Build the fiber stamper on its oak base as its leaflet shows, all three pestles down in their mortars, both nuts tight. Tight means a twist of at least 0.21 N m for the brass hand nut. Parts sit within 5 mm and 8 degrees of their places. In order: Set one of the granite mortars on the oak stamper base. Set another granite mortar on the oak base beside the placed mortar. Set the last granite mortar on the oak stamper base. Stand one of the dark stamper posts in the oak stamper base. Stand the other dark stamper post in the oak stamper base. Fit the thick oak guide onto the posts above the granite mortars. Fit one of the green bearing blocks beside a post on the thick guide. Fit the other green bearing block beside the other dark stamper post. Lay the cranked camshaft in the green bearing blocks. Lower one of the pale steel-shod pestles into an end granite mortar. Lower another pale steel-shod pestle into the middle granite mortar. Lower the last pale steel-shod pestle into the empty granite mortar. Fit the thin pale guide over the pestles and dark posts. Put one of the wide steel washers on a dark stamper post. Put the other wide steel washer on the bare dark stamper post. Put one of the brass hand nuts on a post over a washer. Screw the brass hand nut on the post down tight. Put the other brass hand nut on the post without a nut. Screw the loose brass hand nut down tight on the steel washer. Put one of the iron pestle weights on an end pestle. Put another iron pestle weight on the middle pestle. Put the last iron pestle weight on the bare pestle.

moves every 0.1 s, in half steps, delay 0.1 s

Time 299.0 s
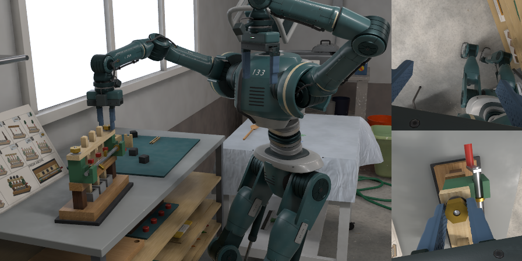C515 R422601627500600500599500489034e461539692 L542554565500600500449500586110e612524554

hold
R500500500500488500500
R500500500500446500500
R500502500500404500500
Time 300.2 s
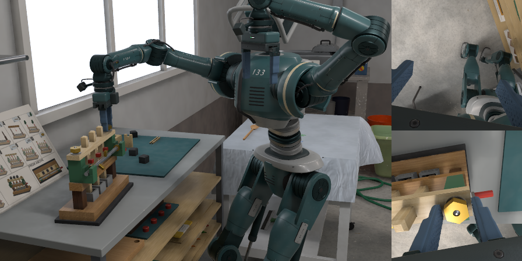C515 R422601627501600500500500600039e458545693 L542554565500600500449500586110e612524554

R500502500498384499500
R498502499500384500500
R500500500499382502500
R501500498500382500500
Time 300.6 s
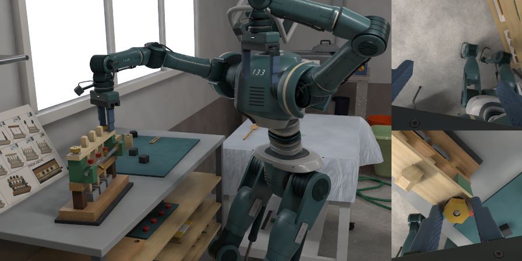C515 R422601627501600501423500564039e457547694 L542554565500600500449500586110e612524554

R500500500500384500500e499504502
R500500500498384499500
R500498500498382499500
R500500500500384500500
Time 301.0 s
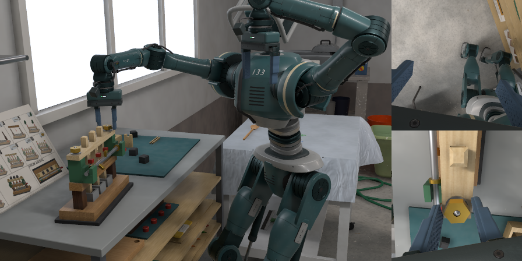C515 R423601627500600500404500471039e457550694 L542554565500600500449500586110e612524554

R500502500500384500500
R500500500500384500500
R500500500498384499500
R500500500498382499500e500502504
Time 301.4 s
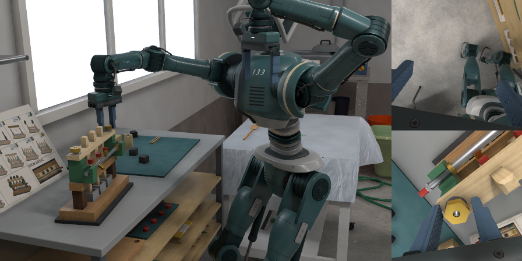C515 R422601627500600500460500408039e456552695 L542554565500600500449500586110e612524554

R500500500500384500500
R500498500499394502478
R502500501500436500500
R499502502500478500500
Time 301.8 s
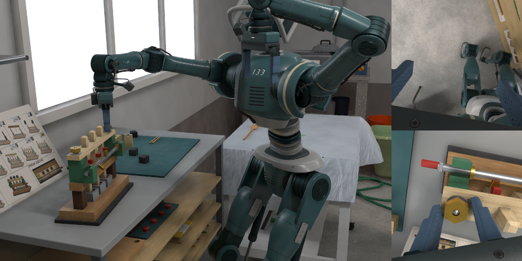C515 R423601627500600500532500405033e456552695 L542554565500600500449500586110e612524554

hold
R500502500500512500500
R500502500500554500500
R500502500500596500500
